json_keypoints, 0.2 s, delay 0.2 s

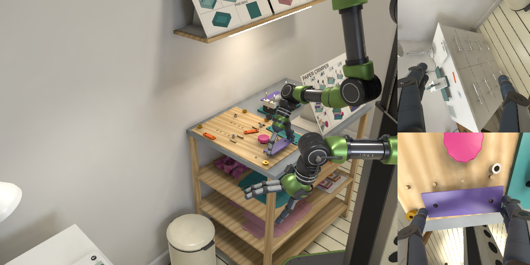R 207 -339 46, -3 -1 -100, -82 -58 2, 126, tips 0 -77 144, 12 75 146, -12 75 146. L 416 192 198, 76 -7 -65, -64 6 -76, 126, tips 0 75 145, 12 -74 147, -12 -74 147. Base. Camera 657 1027 996, -6 -85 -52, -99 10 -6
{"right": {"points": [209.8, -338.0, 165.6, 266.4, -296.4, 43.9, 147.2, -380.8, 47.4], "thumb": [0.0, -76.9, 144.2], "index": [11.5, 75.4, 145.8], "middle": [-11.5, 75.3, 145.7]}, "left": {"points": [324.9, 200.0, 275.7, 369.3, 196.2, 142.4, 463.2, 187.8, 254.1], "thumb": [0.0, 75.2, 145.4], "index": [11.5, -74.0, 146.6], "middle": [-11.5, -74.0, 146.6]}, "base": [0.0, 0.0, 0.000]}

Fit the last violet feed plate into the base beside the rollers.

{"right": {"points": [239.8, -432.1, 210.9, 272.8, -397.0, 80.5, 161.3, -478.3, 105.8], "thumb": [0.0, -66.8, 147.8], "index": [11.5, 67.0, 148.8], "middle": [-11.5, 66.3, 148.9]}, "left": {"points": [325.0, 199.8, 275.7, 369.2, 195.9, 142.4, 463.2, 187.6, 254.0], "index": [11.5, -74.1, 146.5], "middle": [-11.5, -74.1, 146.5]}}
